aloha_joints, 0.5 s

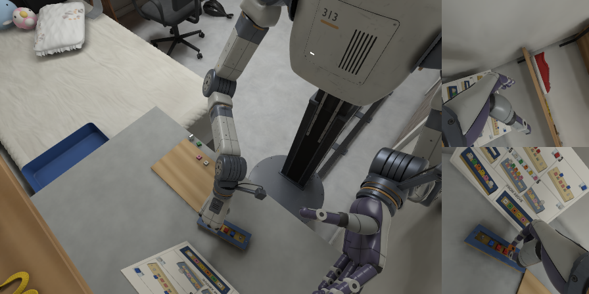R joints 23 17 -52 92 5 -64 42, 520 -27 847, 0 0 -100, 97 24 0, 4, tips 15 32 124, 16 57 125, 6 45 63, -10 42 56, -22 42 51. L joints 3 19 -9 142 -7 -57 131, 525 191 1257, 79 -59 14, -61 -75 26, 96, tips 15 12 123, 21 -106 124, 4 -106 125, -13 -107 122, -28 -104 102. Torso joints 838. Base. Camera 652 135 1642, -37 -38 -85, -68 73 -3
[0.055, 0.331, -0.154, 2.473, -0.119, -0.994, 2.278, 1.00, 0.015, 0.012, 0.123, 0.021, -0.106, 0.124, 0.004, -0.106, 0.125, -0.013, -0.107, 0.122, -0.028, -0.104, 0.102, 0.405, 0.293, -0.916, 1.608, 0.085, -1.122, 0.727, 0.04, 0.015, 0.032, 0.124, 0.016, 0.057, 0.125, 0.006, 0.045, 0.063, -0.010, 0.042, 0.056, -0.022, 0.042, 0.051, 0.838, 0.000, 0.000, 0.000]

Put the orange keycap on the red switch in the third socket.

[0.055, 0.331, -0.154, 2.472, -0.119, -0.994, 2.278, 1.00, 0.015, 0.012, 0.123, 0.021, -0.106, 0.124, 0.004, -0.106, 0.125, -0.013, -0.107, 0.122, -0.028, -0.104, 0.102, 0.395, 0.286, -0.919, 1.564, 0.071, -1.077, 0.730, 0.00, 0.017, 0.046, 0.119, 0.018, 0.044, 0.120, 0.006, 0.045, 0.063, -0.011, 0.042, 0.056, -0.022, 0.042, 0.051, 0.838, 0.000, 0.000, 0.000]
